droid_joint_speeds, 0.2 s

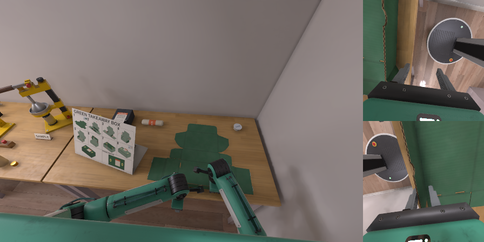R joints -1 7 -25 103 5 -100 -61, 411 -130 933, -1 -1 -100, 100 -5 -1, 28. L joints 17 21 -68 107 24 -94 -23, 332 33 938, 0 1 -100, -100 4 0, 72. Torso joints 942. Base. Camera 132 5 1732, 67 5 -74, 7 -100 0

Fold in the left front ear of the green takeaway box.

[0.02, -0.01, 0.00, -0.02, 0.00, -0.01, 0.01, 1.00, 0.01, 0.10, 0.02, -0.27, 0.05, 0.32, -0.21, 0.35, 0.000, 0.000, 0.000, 0.00]
